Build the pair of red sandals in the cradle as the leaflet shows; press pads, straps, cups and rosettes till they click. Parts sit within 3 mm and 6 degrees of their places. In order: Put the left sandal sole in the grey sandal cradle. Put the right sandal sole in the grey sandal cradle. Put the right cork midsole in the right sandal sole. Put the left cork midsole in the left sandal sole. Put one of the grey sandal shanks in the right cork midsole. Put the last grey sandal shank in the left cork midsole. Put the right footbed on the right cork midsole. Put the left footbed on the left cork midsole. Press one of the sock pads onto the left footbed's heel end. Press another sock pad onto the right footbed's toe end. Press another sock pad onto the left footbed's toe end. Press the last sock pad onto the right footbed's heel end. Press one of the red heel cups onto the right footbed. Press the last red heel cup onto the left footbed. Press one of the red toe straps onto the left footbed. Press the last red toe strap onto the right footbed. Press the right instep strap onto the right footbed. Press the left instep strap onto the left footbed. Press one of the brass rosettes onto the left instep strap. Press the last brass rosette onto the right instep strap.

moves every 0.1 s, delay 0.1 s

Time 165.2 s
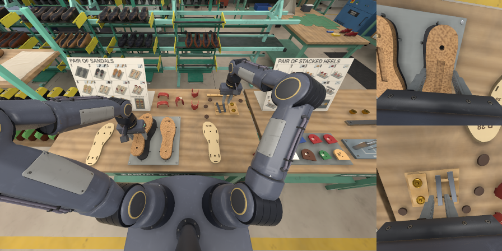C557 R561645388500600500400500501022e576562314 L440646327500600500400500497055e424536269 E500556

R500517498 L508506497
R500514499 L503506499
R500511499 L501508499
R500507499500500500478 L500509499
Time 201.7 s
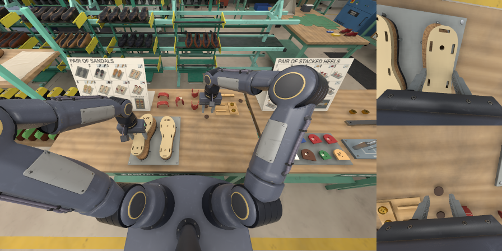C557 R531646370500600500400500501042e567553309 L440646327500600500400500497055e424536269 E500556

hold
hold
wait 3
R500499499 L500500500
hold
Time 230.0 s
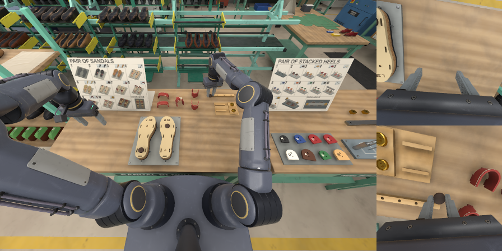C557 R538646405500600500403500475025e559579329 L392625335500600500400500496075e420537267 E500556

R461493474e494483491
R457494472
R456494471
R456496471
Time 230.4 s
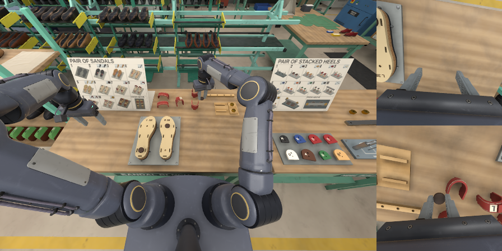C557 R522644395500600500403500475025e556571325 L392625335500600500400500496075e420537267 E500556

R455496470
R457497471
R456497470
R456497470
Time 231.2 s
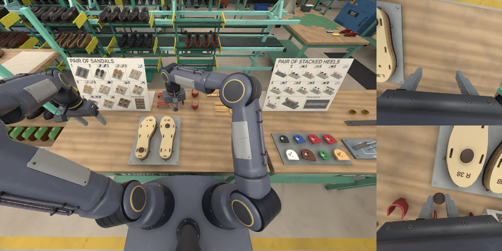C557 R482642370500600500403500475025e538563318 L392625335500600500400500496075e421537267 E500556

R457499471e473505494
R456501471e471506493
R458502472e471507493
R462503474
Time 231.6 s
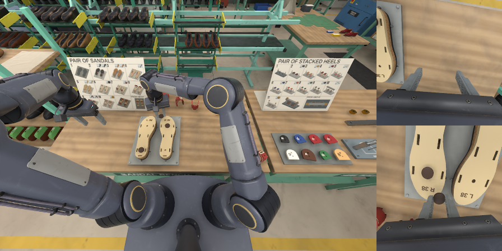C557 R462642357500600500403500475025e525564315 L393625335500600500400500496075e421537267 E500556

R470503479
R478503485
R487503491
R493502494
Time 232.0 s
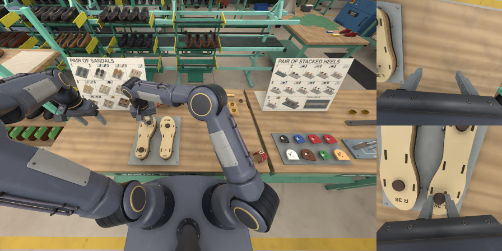C557 R448643349500600500403500475025e515567312 L393625335500600500400500496075e421537267 E500556

R496501496
R498501497
hold
hold
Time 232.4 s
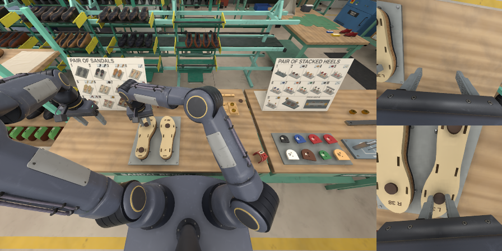C557 R445644347500600500403500475025e513568312 L393625335500600500400500496075e421537267 E500556

R501499499
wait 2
R502501499
R502504500501500499500
R502505500
R501505499
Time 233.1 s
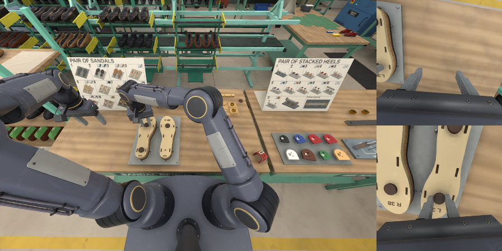C557 R445645347500600500403500475025e513568312 L393625335500600500400500496075e421537267 E500556

R501506499
R501506499
hold
hold
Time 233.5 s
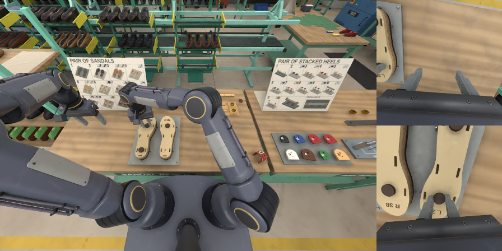C557 R445647347500600501403500475025e513569312 L393625335500600500400500496075e421537268 E500556

hold
R501505499
hold
hold
R501501499
R501498499
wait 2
R501498499
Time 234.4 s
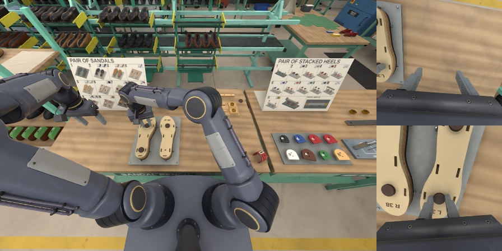C557 R445647347501600500403501475025e513569312 L393625335500600500400500496075e421537268 E500556

hold
hold
R501499499500499500517
R501500499
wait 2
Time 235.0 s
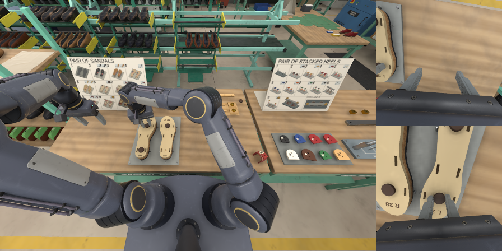C557 R445647347501600500403501474025e513569312 L393625335500600500400500496075e421537267 E500556

hold
hold
R501494499
R504489500
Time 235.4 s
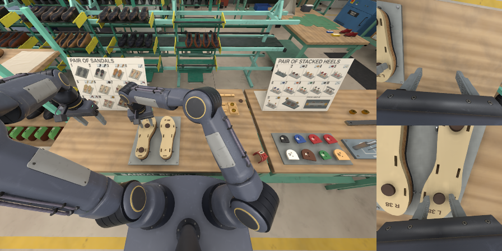C557 R445647347501600500403501474042e513569312 L393625335500600500400500496075e421537267 E500556

R513488504
R524490508500501500500
R537491514501501501500
R546493517501502501500
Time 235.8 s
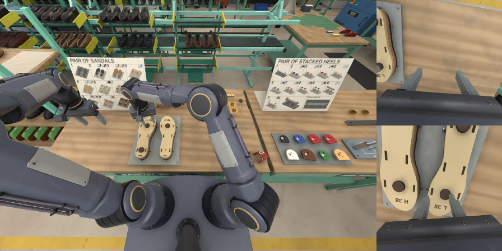C557 R451643349501600500403501475042e517565312 L393625335500600500400500496075e421537267 E500556

R549496518501502500500
R550498519502503500500e537489504
R551498519502503500500
R550498518502503500500
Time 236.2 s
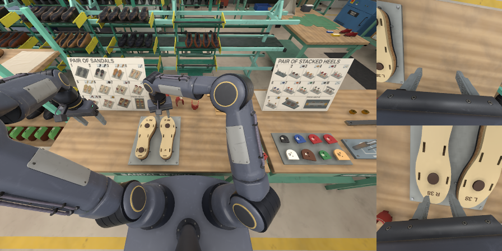C557 R471641357500600503402500478042e533559313 L393625335500600500400500496075e421537267 E500556

R551499519502503501500
R551499520502503501500
R550499519502503500500
R551499519503503500500
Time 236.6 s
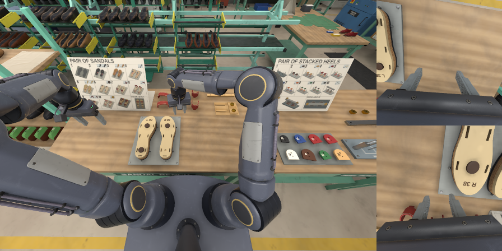C557 R493641366499600506402500482042e548555313 L392625335500600500400500496075e421537267 E500556

R550500519502503500500
R550500519502503500500
R550500519502503500500
R550500519502503500500
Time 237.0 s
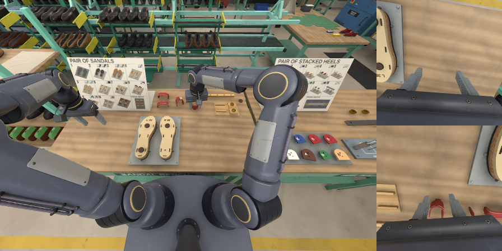C557 R515641375499600509401500487042e560554311 L392625335500600500400500496075e421537267 E500556

R551500519503503500500e525505500
R550500519503503500500
R550500519502503500500
R550501519502503500500
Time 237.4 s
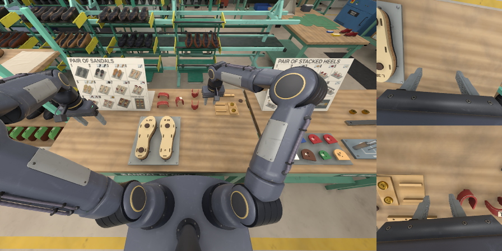C557 R537641383499599513400500491042e570555310 L392625335500600500400500496075e420537267 E500556

R550502518502503500500
R550502519503504500500
R549501519503504500500
R549501519502503500500
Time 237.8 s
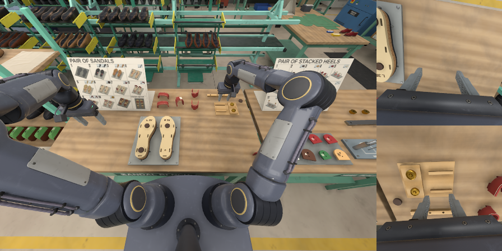C557 R560642392500599516400500496042e578559311 L392625335500600500400500496075e420537267 E500556

R550503519502502500500
R546504517502502500500
R541503515
R534503512501501500500
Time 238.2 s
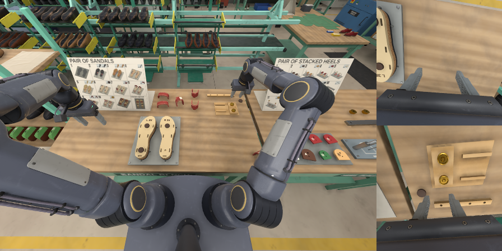C557 R581644400500598518400500500042e584566314 L392625335500600500400500496075e420537267 E500556

R522503508
R513503504
R507501502
R504500501
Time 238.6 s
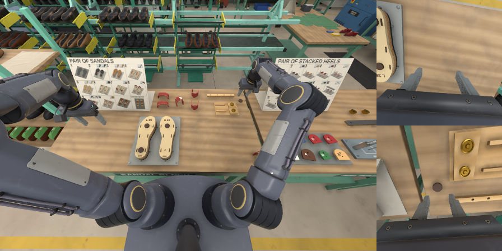C557 R592645404500598519400500501042e587571316 L392625335500600500400500496075e420537267 E500556

hold
hold
R500499499
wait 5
R499499499
hold
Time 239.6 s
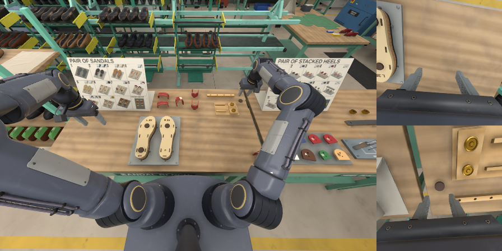C557 R593646405500598519400500501042e587572317 L392625335500600500400500496075e420537267 E500556

hold
hold
R500503498
R499508497
R499514496
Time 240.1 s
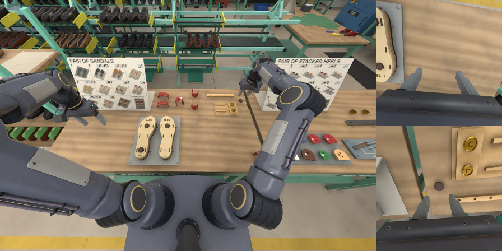C557 R592646405500598519400500501042e587572317 L392625335500600500400500496075e420537267 E500556

R499518497
R500518498
R500514499
R500510499
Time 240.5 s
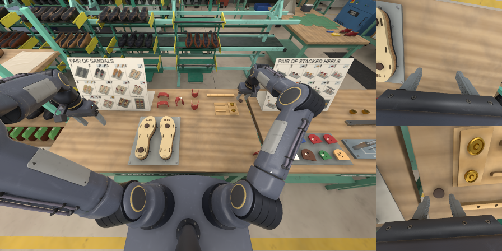C557 R592653404500598519400500501042e588574317 L392625335500600500400500496075e420537267 E500556

R500506499
R500503499
hold
hold
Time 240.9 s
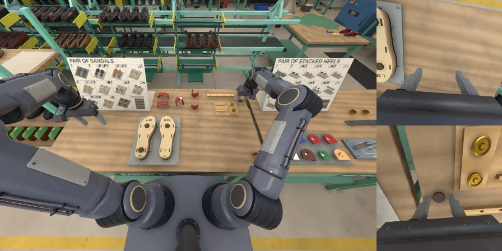C557 R592657404500598519400500501042e588575318 L392625335500600500400500496075e420537267 E500556

R500499499500500500460
R500499499500500500460
R500499499500500500460
hold
R500499499500500500466
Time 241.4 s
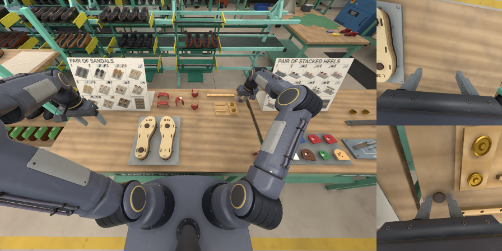C557 R592657404500598519400500501027e588575318 L392625335500600500400500496075e420537267 E500556

hold
R500498499
R500495499
R500489499
R500482499
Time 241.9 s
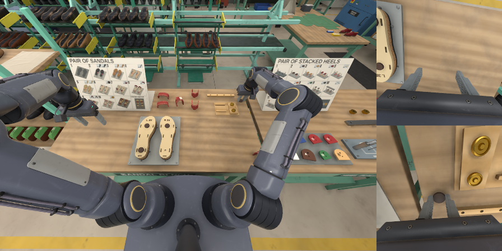C557 R592656404500598519400500501025e588575318 L392625335500600500400500496075e420537267 E500556

R500478499
R500481499
R500486499
hold
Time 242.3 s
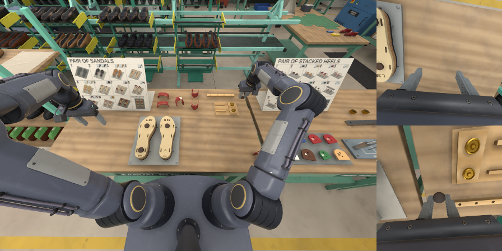C557 R592648404500598519400500501025e587572317 L392625335500600500400500496075e420537267 E500556

R500498499
hold
hold
R496498495
R490497490e502492493
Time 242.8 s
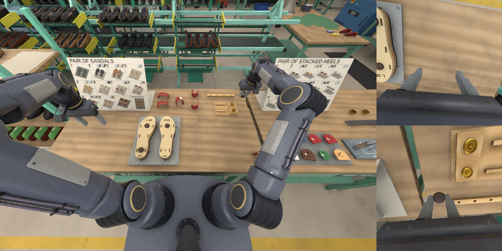C557 R592647404500598519400500501025e587571316 L392625335500600500400500496075e420537267 E500556

R480494482
R470493475
R462493470
R459494467
